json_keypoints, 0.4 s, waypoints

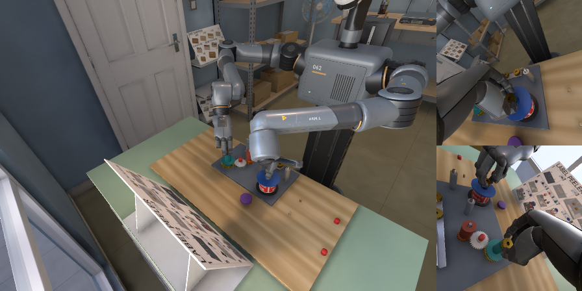R 570 -172 104, -1 -2 -100, 72 70 -2, 18, tips 17 30 123, 25 65 125, 6 63 124, -13 40 60. L 571 25 108, 1 0 -100, 88 47 0, 19, tips 17 -30 123, 25 -65 125, 6 -65 124, -14 -42 57. Base. Camera 1032 288 662, -52 -57 -64, -70 71 -6
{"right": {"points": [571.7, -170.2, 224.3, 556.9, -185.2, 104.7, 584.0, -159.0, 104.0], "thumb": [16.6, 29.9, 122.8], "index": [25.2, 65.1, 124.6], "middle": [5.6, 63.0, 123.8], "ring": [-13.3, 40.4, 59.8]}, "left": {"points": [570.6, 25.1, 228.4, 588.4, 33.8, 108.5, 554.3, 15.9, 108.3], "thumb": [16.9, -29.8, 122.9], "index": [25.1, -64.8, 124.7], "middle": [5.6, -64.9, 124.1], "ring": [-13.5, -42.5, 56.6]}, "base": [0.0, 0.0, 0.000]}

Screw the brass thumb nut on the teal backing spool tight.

{"right": {"points": [572.0, -169.1, 224.1, 559.7, -170.5, 104.2, 582.3, -170.3, 104.0], "thumb": [19.1, 46.8, 117.3], "index": [24.2, 55.6, 121.5], "middle": [5.6, 55.0, 120.8], "ring": [-13.3, 41.8, 56.8]}, "left": {"points": [571.3, 22.9, 228.6, 583.6, 20.7, 108.6, 560.1, 25.4, 108.5], "thumb": [17.1, -36.7, 121.4], "index": [25.1, -60.6, 123.6], "middle": [5.6, -61.9, 123.1], "ring": [-13.3, -41.9, 57.1]}}
